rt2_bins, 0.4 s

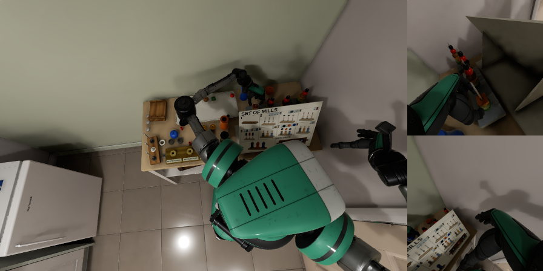R 328 -108 439, 16 52 -84, 87 -47 -13, 96, tips 15 -12 123, 21 106 124, 4 106 125, -13 107 122, -28 104 102. L 474 273 115, -24 -18 -96, -62 79 0, 24, tips 15 -19 124, 15 -73 125, 6 -44 65, -10 -42 57, -22 -40 52. Base. Camera -104 110 1070, 24 28 -93, 59 -80 -9

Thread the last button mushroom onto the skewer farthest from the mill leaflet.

0 128 128 128 128 128 128 0 128 128 128 128 128 128 128 128 128 128 128 128 128 128 128 129 149 181 146 136 163 168 128 128 128 128 127 128 128 128 132 128 131 132 128 128 131 128 128 128
